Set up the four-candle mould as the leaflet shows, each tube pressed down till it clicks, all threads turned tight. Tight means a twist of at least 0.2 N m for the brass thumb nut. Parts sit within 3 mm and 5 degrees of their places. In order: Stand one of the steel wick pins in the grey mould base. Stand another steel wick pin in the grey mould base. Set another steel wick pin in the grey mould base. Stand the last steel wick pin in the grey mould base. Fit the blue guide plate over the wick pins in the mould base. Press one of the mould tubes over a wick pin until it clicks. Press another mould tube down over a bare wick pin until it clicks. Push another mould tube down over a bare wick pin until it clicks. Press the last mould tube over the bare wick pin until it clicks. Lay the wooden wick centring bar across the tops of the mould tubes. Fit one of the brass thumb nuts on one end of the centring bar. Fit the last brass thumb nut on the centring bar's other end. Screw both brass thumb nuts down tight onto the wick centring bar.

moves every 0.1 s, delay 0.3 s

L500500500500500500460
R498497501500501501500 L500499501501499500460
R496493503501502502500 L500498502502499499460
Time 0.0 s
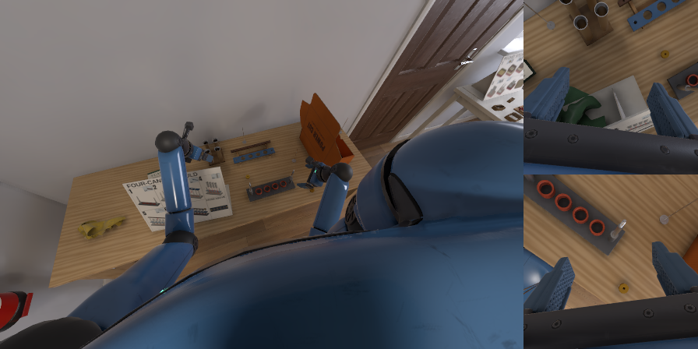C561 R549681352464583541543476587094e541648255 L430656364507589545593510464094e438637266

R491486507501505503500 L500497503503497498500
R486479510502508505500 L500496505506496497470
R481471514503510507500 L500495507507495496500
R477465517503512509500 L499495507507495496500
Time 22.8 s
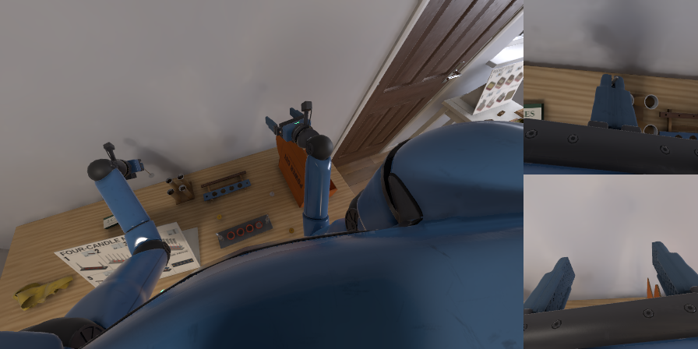C561 R515612379456526586589500545094e545648267 L362664353483580557596500529002e419637258

L501500500 B476465513
B474463514
B473460515
B472458515
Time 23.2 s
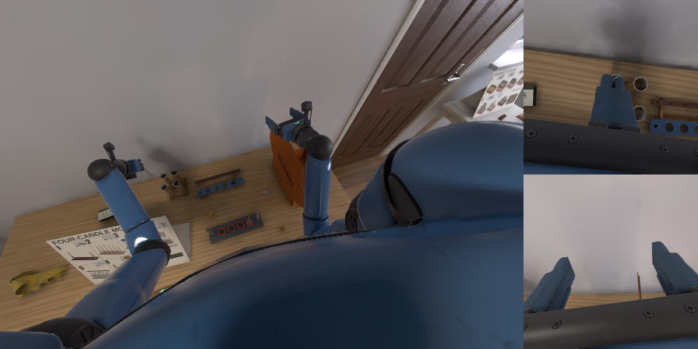C561 R515612379456526586589500545094e545648267 L362663353482580557596500529002e419637258

B471457516
B471456516
B470455517
B470455517
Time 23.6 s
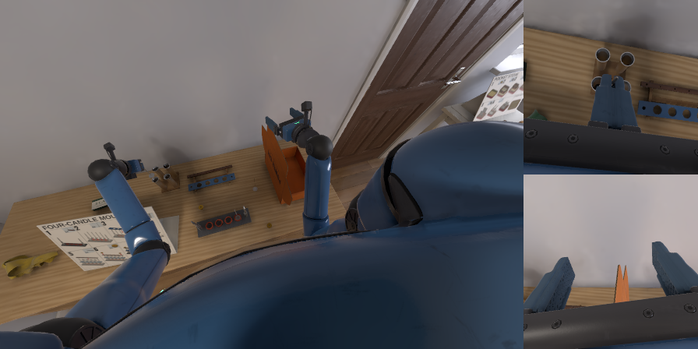C561 R515611379456526586589500545094e545648268 L362663353482580557596500529002e419637258

B470457516
B471457516
B472458516
B473460515
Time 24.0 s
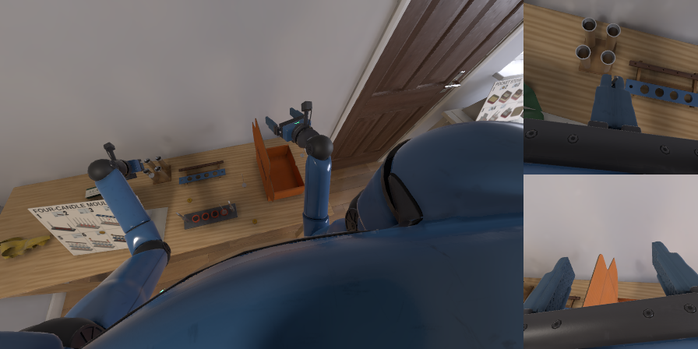C561 R515612379456526586589500545094e545648267 L362663353482580557596500529002e419637258

B474462514
B476464513
B478467512
B480471511
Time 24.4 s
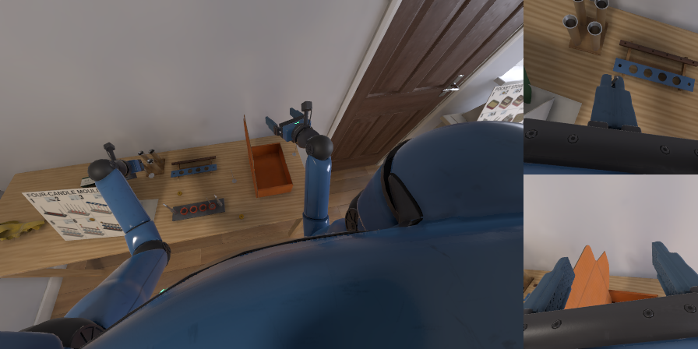C561 R515611379456526586589500545094e544648268 L362663353482580557596501529002e418637258

B482475510
B485479508
B488482506
B491486505
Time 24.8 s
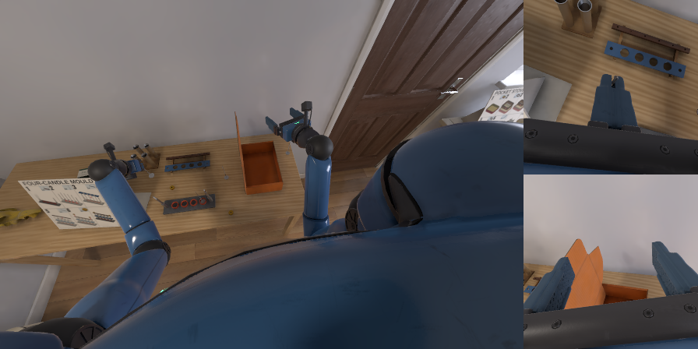C561 R515612379456526586589500545094e544648268 L361663353482580557596501529002e418637258

B494491504
B497496502
hold
hold
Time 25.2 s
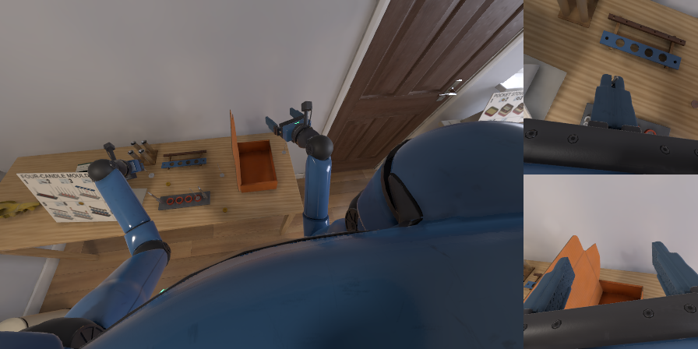C561 R515611379456526586589500545094e544648268 L362663353482580557596501529002e418637258

hold
hold
hold
hold
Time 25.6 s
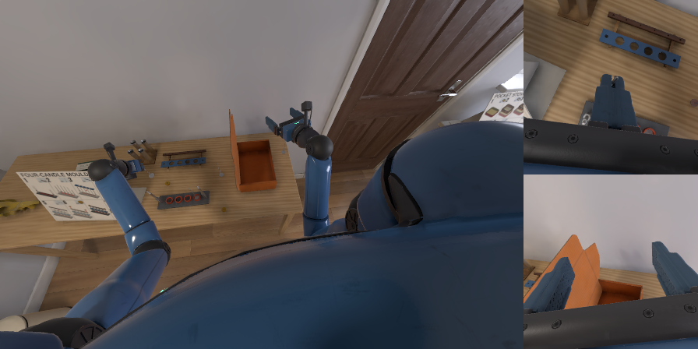C561 R515612379456526586589500545094e545648267 L362663353482580557596501529002e419637258

hold
hold
hold
L501505497
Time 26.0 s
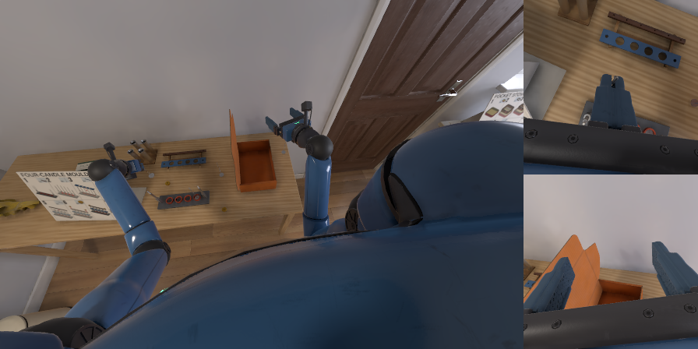C561 R515612379456526586589500545094e544648267 L362663353482580557596501529002e419637258

L504511493
L507521487
L509530482500499500500
L511538477
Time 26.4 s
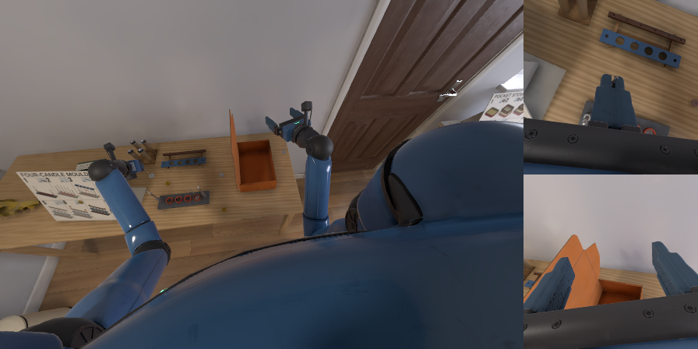C561 R515612379456526586589500545094e545648267 L362664353482580557596500529002e419637258

L512541475
L511539476500499500500
L510534479
L507524486
